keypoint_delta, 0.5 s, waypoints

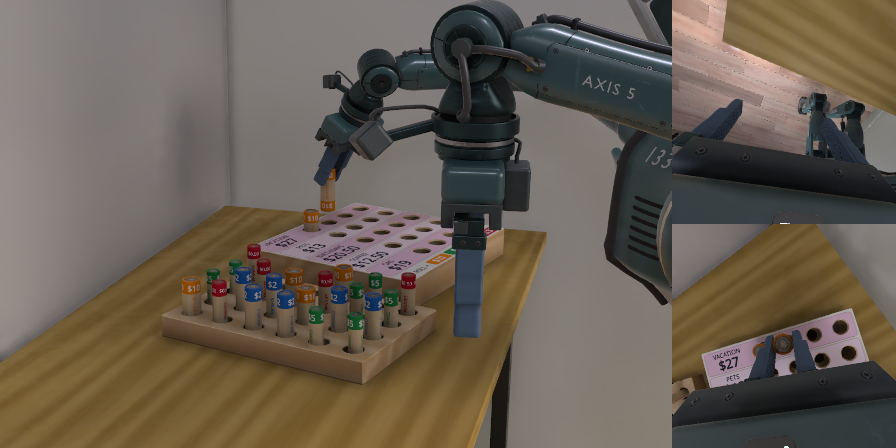R -12 453 1827, -38 87 30, 61 -1 79, 24. L 111 318 873, 0 100 0, 13 0 99, 110. Base. Camera 583, 0 28 96, 100 0 0

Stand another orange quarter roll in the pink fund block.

R501522498514500519485500482 L500500500 B500500500
